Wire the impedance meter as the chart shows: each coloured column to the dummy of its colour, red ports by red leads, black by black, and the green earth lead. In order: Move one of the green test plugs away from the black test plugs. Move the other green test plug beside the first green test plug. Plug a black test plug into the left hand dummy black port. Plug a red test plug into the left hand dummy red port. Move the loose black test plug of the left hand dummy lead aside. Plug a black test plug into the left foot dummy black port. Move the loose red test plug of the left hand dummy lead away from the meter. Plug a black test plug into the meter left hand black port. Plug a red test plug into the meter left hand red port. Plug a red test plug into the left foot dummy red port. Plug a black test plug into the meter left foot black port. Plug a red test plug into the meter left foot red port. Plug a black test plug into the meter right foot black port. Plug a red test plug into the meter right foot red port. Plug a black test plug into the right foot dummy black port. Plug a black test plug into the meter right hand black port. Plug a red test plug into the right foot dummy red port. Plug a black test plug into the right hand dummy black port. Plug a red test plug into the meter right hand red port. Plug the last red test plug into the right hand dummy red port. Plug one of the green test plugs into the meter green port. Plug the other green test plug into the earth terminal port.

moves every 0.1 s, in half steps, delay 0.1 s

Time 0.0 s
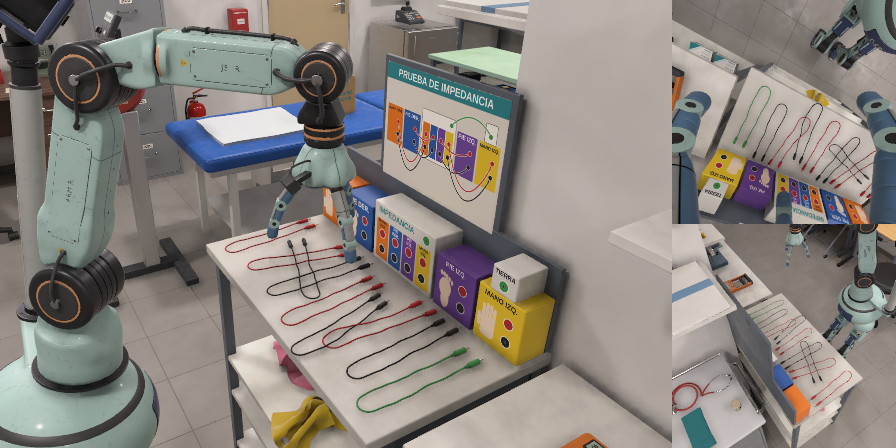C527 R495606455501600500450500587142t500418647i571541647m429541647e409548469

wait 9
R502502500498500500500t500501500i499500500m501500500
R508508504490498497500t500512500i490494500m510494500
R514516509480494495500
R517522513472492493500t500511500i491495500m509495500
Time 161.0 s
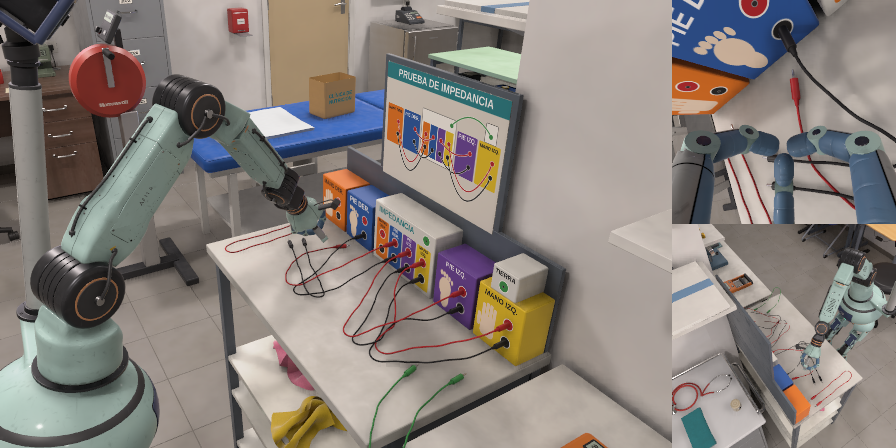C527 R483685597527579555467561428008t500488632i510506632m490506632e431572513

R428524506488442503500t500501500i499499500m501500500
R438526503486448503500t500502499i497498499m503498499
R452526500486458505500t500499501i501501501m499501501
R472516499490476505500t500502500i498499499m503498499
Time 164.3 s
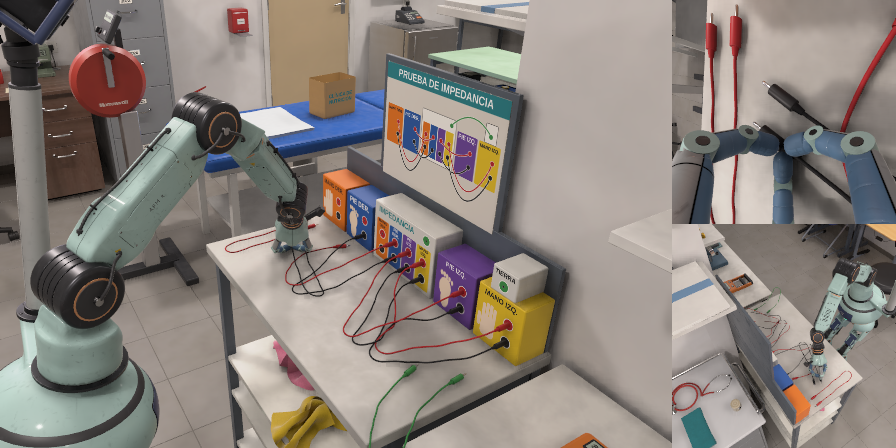C527 R468699603494584555508555417006t500487631i509504633m490504633e437582520

R500472500
R500462500i494498496
R498470500t500502500
hold
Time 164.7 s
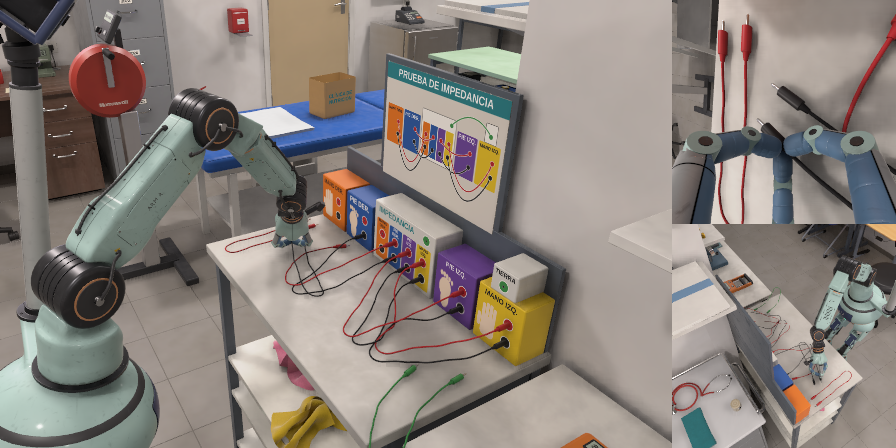C527 R468693603494583555508555417004t500489630i509504632m491504633e435579518

R500500500
Rm507497496
R502494498
R505466488504510496500
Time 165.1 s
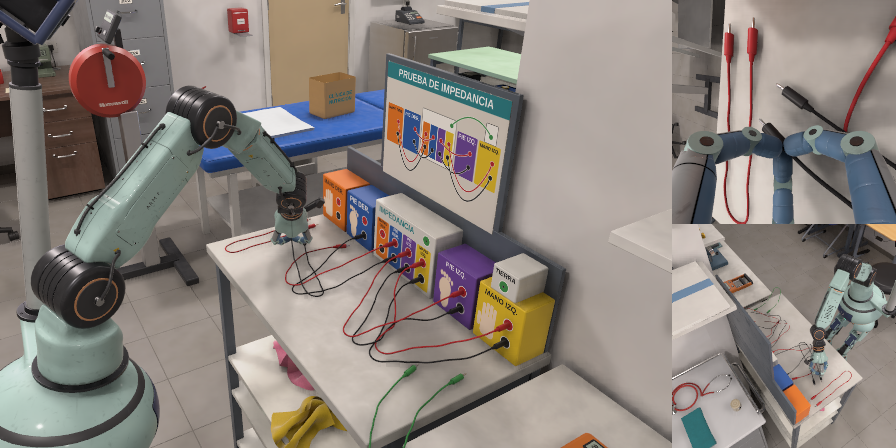C527 R468692603494584555508555417004t500489631i509504633m491504633e435579518

R509436474506520492500i493498496
R516416461508530490500
R526414455509538488500
R537422450507546484500t500502499
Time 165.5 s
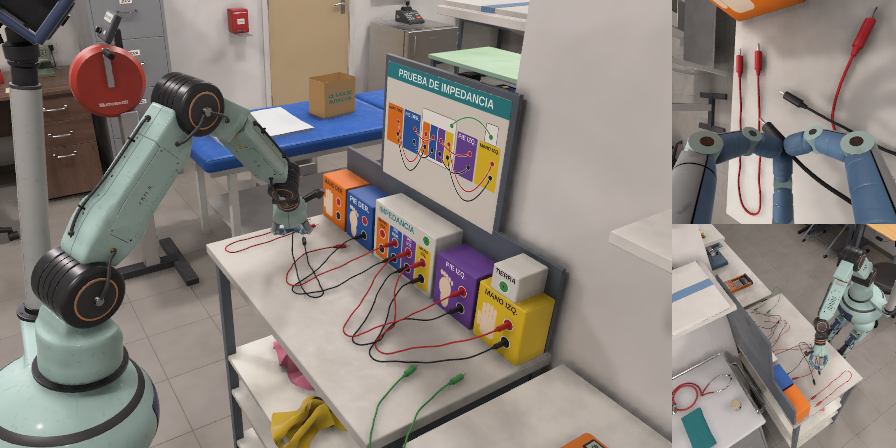C527 R472678597509580559497559420004t500489631i509504633m491504633e427566507

R545434450507550482500
R538460464505540486500
R527488477500526492500i493498496
R521502483498518494500m507498496
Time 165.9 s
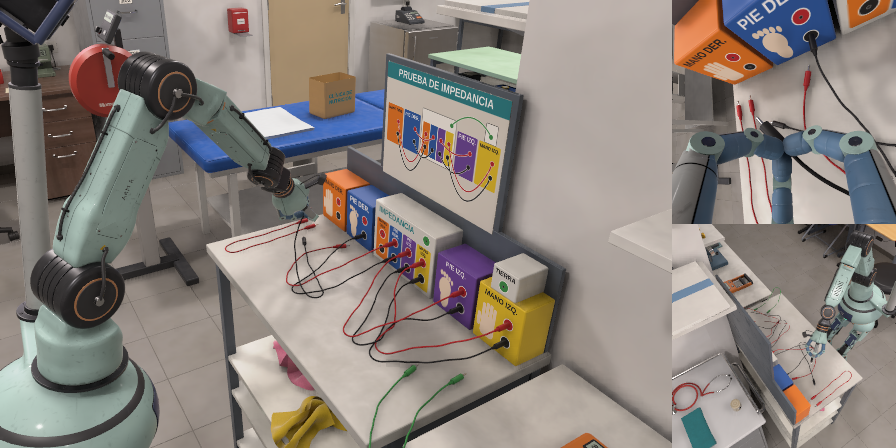C527 R480666587535576556479564426002t500491630i509503633m491503633e421559500

R519500487500518494500
R519498489502516494500
R521498487502516494500
R521498487502516494500
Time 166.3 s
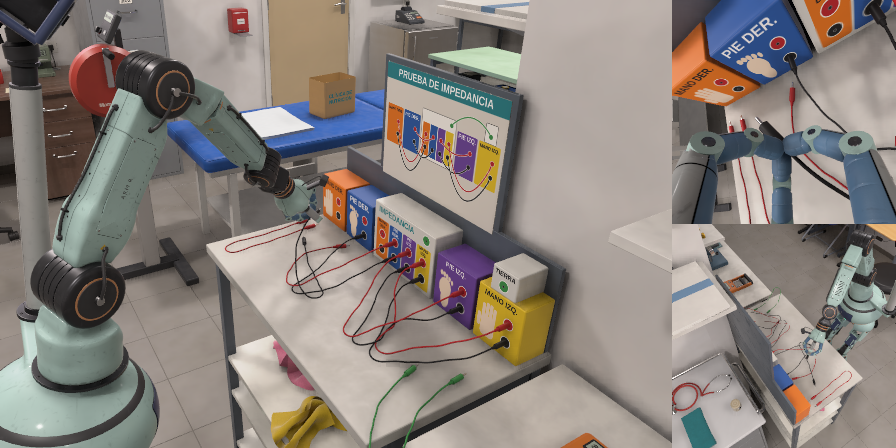C527 R485665585544574551473565429002t500491630i509503633m491503633e421559500

R535510482502524496500
R561530473504538500500
R582552472504546500500
R583568478500546496500
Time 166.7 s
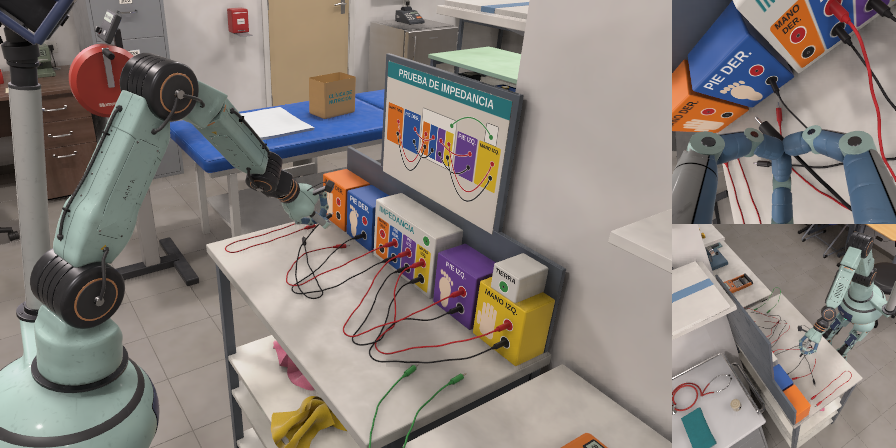C527 R496669580555572542459567438002t500491630i509503633m491503633e425564505

R577576486496540494500
R564574493496532494500
R554562501496522496500
R546546510498512498500
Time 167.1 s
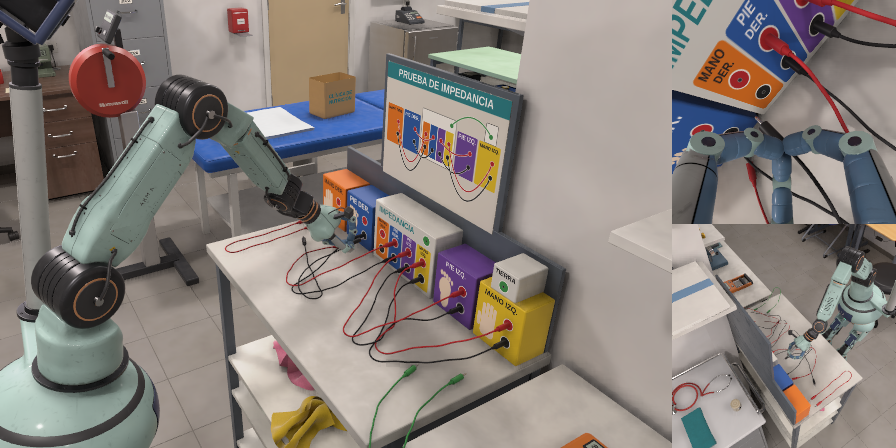C527 R511685576567571524446568450002t500491630i509503633m491503633e435577516

R532528510498506498500
R514510505
hold
hold
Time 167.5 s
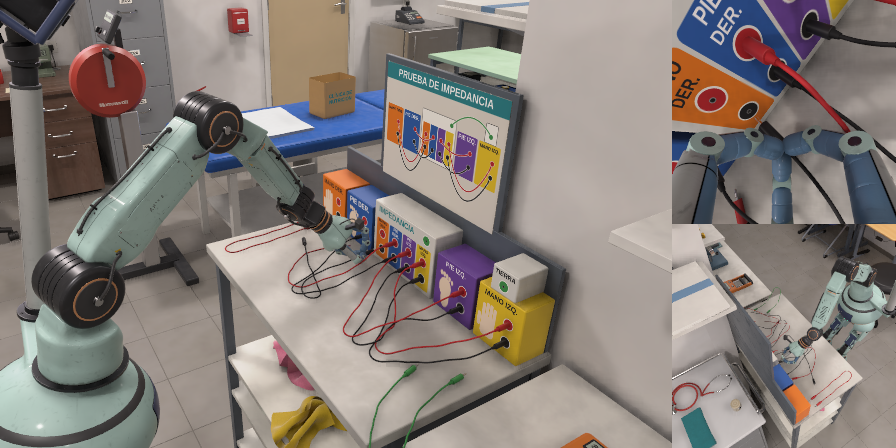C527 R517690578568570520444567451002t500491630i509503633m491503633e438582518

hold
R506500502500500506500
R512498505497500512500t500501500
R514496509497500514500
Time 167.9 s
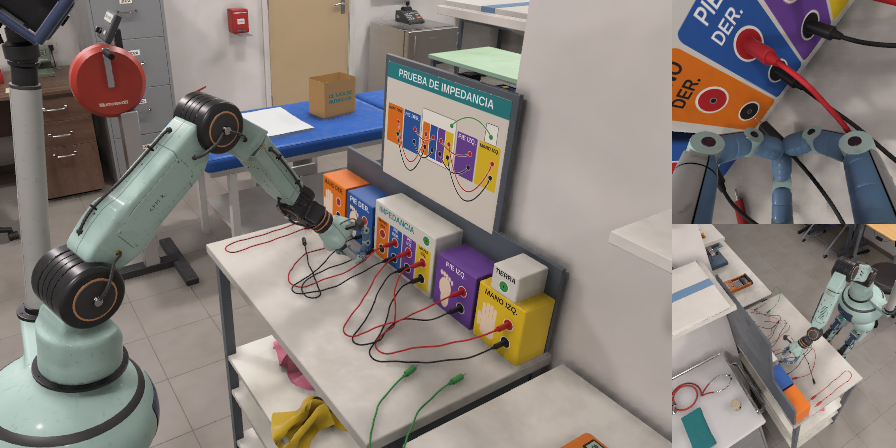C527 R518690578566572519443566451002t500491630i509503633m491503633e438582518

R511496511499498512500m508498495
R509502512502498508500
R509506510
R508504508
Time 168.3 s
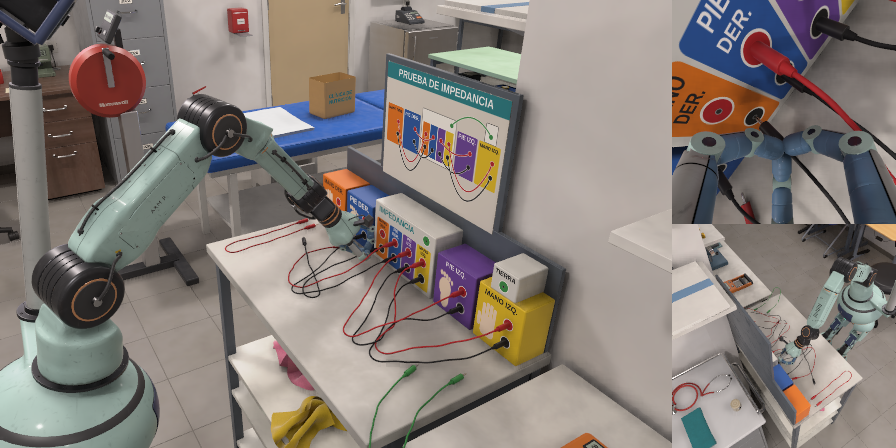C527 R520690580560577519438561450002t500491630i509503633m492503633e440584518

R508498504
hold
hold
hold
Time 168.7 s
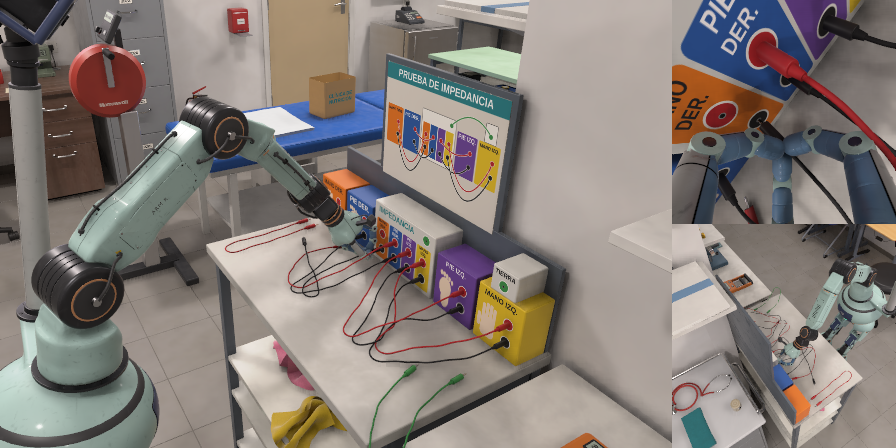C527 R521690581560577520438561450002t500491630i509503633m492503633e440584518

R508500504
R514500509
R518502509
R519500511
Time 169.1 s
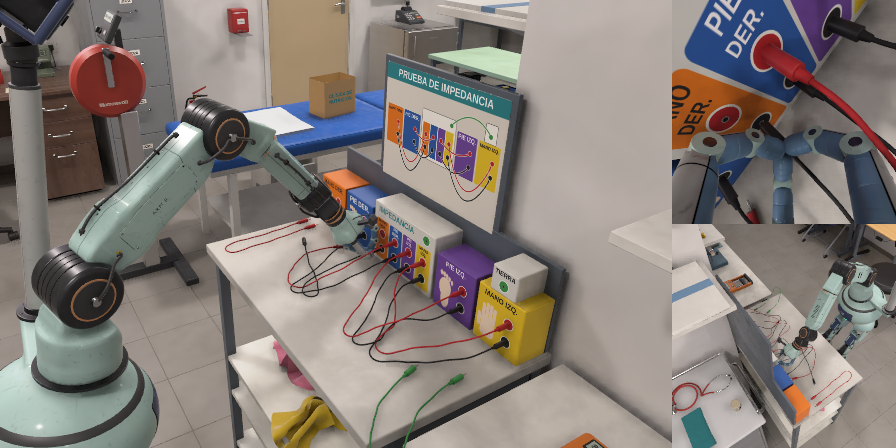C527 R522690582560578519438561450002t500492630i509504633m492504633e441586519

R519500511
R516500507
R510502504
R506502502
